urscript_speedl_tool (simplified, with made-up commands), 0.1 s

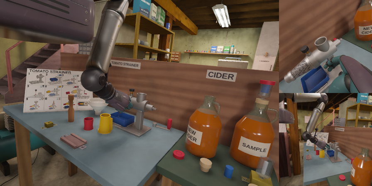R -83 202 664, -25 58 78, 97 20 17, 76, tips 15 1 124, 23 92 126, 6 92 126, -10 40 66, -22 39 59. Camera 1110, 2 21 98, 100 -9 0

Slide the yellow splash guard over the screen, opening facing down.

speedl(in_tool([-0.024, -0.004, 0.010, 0.40, -0.24, -0.55]), a=5)
rq_move(54)
set_thumb([0.000, 0.000, 0.000])
set_index([0.000, 0.000, 0.000])
set_middle([0.000, 0.000, 0.000])
set_ring([0.000, 0.000, 0.000])
set_little([0.000, 0.000, 0.000])
